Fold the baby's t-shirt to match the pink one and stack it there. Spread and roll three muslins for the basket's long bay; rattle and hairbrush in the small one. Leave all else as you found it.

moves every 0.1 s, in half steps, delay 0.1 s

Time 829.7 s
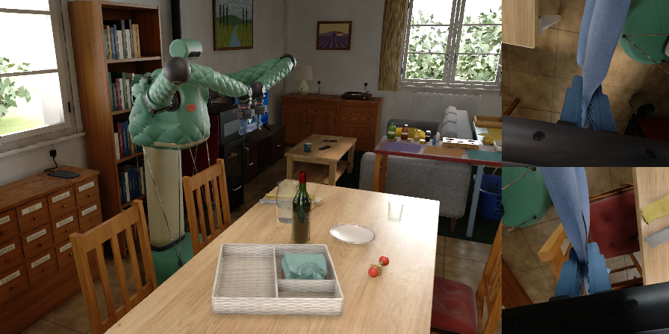C518 R494633801500600500589500454008e424541707 L512633836500600500411500545008e561547952

B506437501
B506436501
B506434501
B506434501
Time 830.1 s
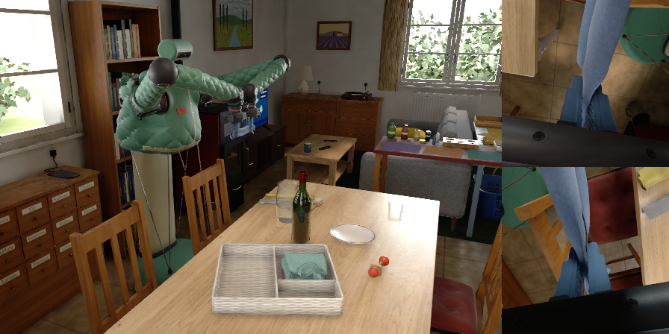C518 R485633779500600500589500455008e414541682 L503633815500600500411500545008e549547928

B506434501
B506435501
B506436501
B506438501
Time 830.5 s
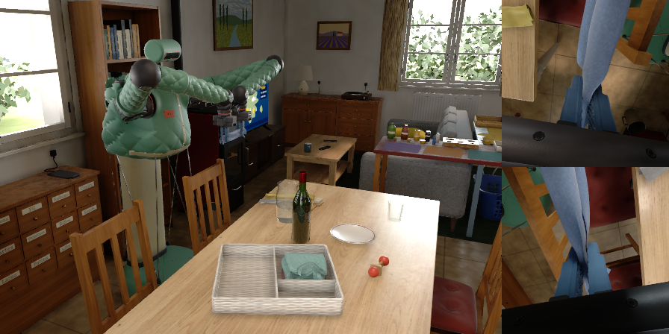C518 R472633750500600500589500455008e402541657 L490633786500600500411500545008e537547902

B506437501
B506441501
B505442501
B505446501
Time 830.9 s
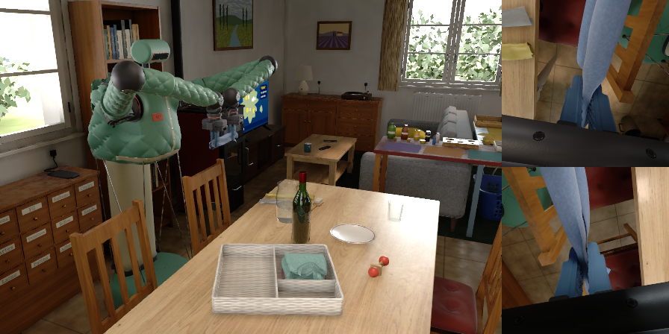C518 R462633727500600500590500455008e392541633 L479633763500600500410500545008e527547879

B505450501
B505452501
B504458501
B503462501
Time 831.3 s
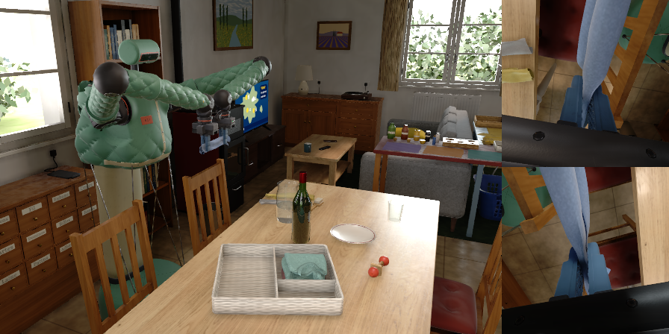C518 R454633709500600500590500456008e384541612 L472633745500600500410500544008e517547859

B503467501
B503471500
B502476500
B501481501
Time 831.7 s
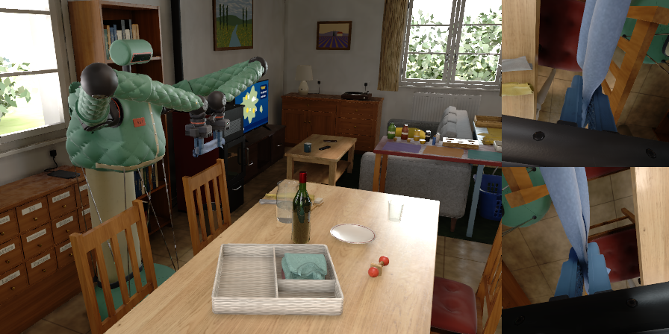C518 R448633696500600500590500456008e378541599 L466633732500600500410500544008e511547846

B501487500
B501492500
B501496500
B503491500
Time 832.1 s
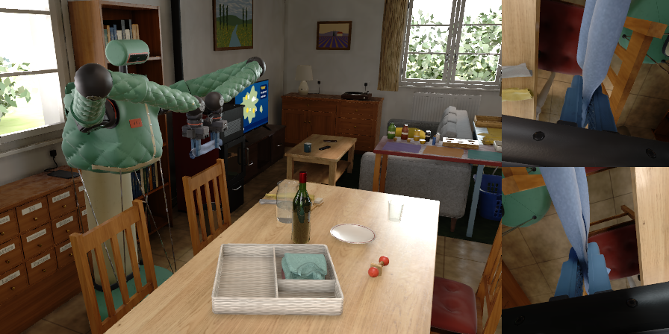C518 R446633690500600500590500456008e376541593 L463633726500600500410500544008e509547840

B507480500
B512468501
B515457501
B517451500
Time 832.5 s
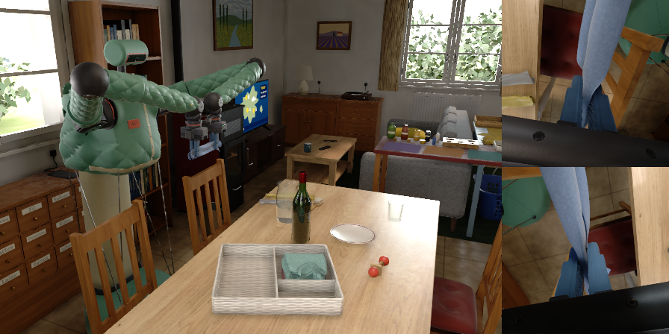C518 R445633681500600499590500456008e374541584 L462633717500600499410500544008e507547831

B518448499
B518448500
B516454500
B514461500
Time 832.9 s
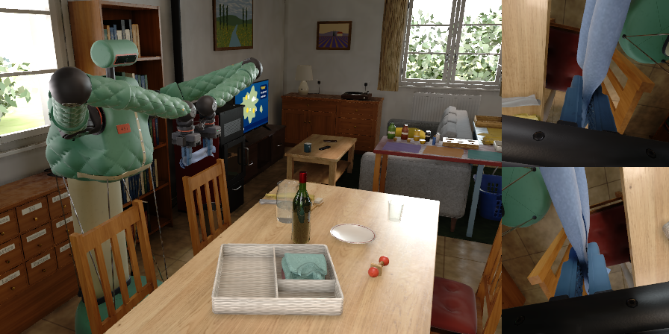C518 R440633656500600500590500456008e371541562 L458633692500600500410500544008e503547809

B510473499
B505485499
hold
hold
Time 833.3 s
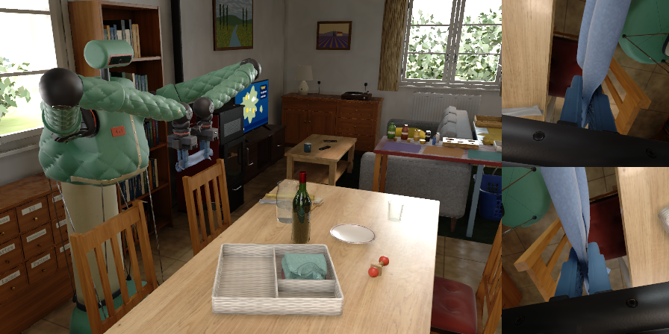C518 R438633646500600500590500456008e369541550 L456633682500600500410500544008e501547797

hold
hold
hold
L497498497
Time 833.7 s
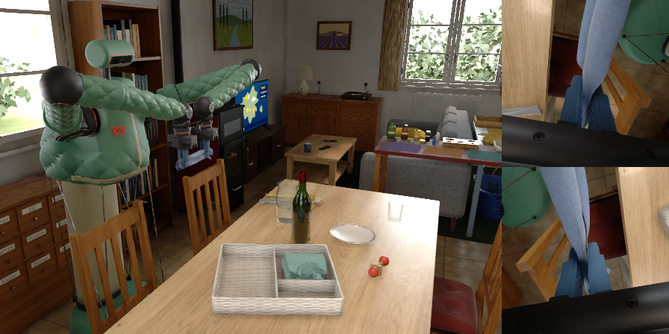C518 R438633647500600500590500456008e368541549 L456633683500600500410500544008e501547796

hold
hold
hold
hold
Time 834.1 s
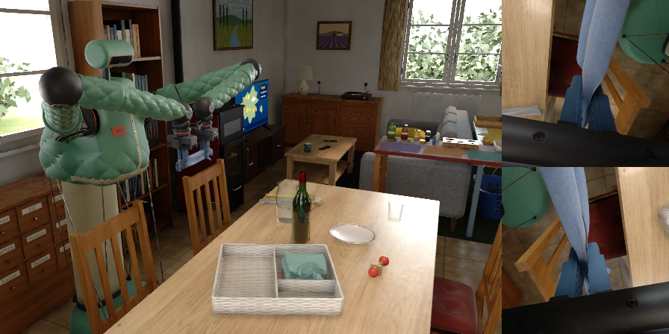C518 R438633647500600500590500456008e368541549 L456633683500600500410500544008e501547796

hold
R501498496 L500498494
R506500489500498500500 L504498487501498499500
R513500476500496500500 L510500479501496499500
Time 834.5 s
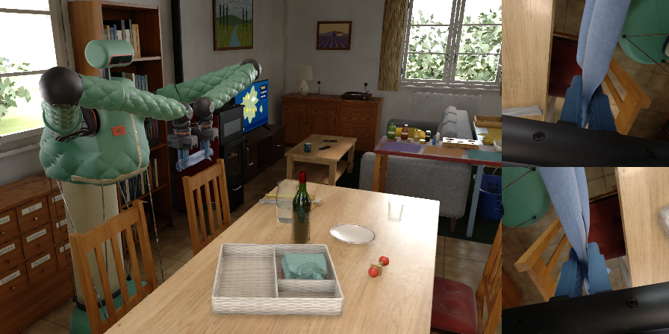C518 R439633647500600500590500456008e368541550 L456633683500600500410500544008e501547796

R520502466500496500500 L516500467500496500500
R530504453500494500500 L521502456500494500500
R538506442500492500500e487524484 L528504446500492500500e510506451
R545508432500492500500e487524484 L533508436500490500500e510508442
